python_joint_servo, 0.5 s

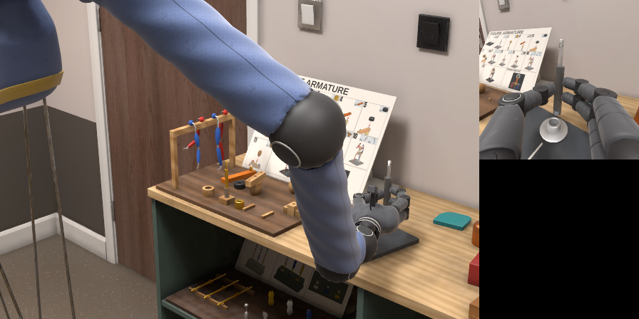R joints 18 58 -73 73 52 14 163, 772 -557 97, 97 25 0, 25 -97 -1, 10, tips 0 -17 176, 15 15 178, -15 15 178. Torso joints 920. Base. Camera -769 -1289 825, 75 56 -35, 60 -80 -1
arm.servo_j([0.319, 1.007, -1.275, 1.279, 0.911, 0.237, 2.843])
arm.gripper.move(0.010)
arm.move_thumb(0.000, -0.017, 0.176)
arm.move_index(0.015, 0.015, 0.178)
arm.move_middle(-0.015, 0.015, 0.178)
torso.move(0.920)
base.move(0.000, 0.000, 0.000)

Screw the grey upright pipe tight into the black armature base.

arm.servo_j([0.295, 1.029, -1.274, 1.310, 0.919, 0.239, 2.839])
arm.gripper.move(0.000)
arm.move_thumb(0.000, -0.001, 0.169)
arm.move_index(0.015, 0.002, 0.173)
arm.move_middle(-0.015, 0.002, 0.173)
